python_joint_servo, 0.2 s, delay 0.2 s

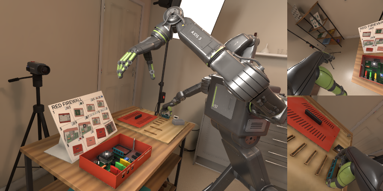R joints 86 135 -124 111 43 -24 52, 129 -621 38, 1 0 -100, 71 -70 0, 44, tips 15 6 124, 15 87 125, 6 43 75, -10 41 66, -21 39 60. L joints 111 23 -69 72 71 -98 44, 577 120 479, 0 0 -100, -100 0 0, 96, tips 15 12 123, 21 -106 124, 4 -106 125, -13 -107 122, -28 -104 102. Torso joints 442. Base. Camera 708 723 568, -25 -93 -25, -97 23 11
right.servo_j([1.504, 2.362, -2.157, 1.944, 0.754, -0.423, 0.902])
right.gripper.move(0.044)
right.move_thumb(0.015, 0.006, 0.124)
right.move_index(0.015, 0.087, 0.125)
right.move_middle(0.006, 0.043, 0.075)
right.move_ring(-0.010, 0.041, 0.066)
right.move_little(-0.021, 0.039, 0.060)
left.servo_j([1.935, 0.403, -1.212, 1.248, 1.245, -1.714, 0.775])
left.gripper.move(0.096)
left.move_thumb(0.015, 0.012, 0.123)
left.move_index(0.021, -0.106, 0.124)
left.move_middle(0.004, -0.106, 0.125)
left.move_ring(-0.013, -0.107, 0.122)
left.move_little(-0.028, -0.104, 0.102)
torso.move(0.442)
base.move(0.000, 0.000, 0.000)

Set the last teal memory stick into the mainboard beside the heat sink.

right.gripper.move(0.027)
right.move_thumb(0.016, 0.022, 0.123)
right.move_index(0.016, 0.071, 0.124)
right.move_middle(0.006, 0.043, 0.071)
right.move_ring(-0.010, 0.041, 0.063)
right.move_little(-0.021, 0.040, 0.056)
